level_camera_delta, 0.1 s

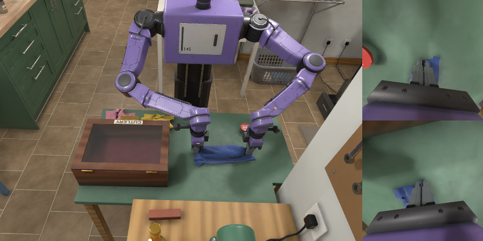R 99 914 671, 0 100 0, 0 0 100, 7. L 338 913 670, 0 100 0, 0 0 -100, 6. Base. Camera 931, 3 73 68, 100 -4 0

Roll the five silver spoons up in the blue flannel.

R501498501500500500498 L500498500500500500499 B500500500
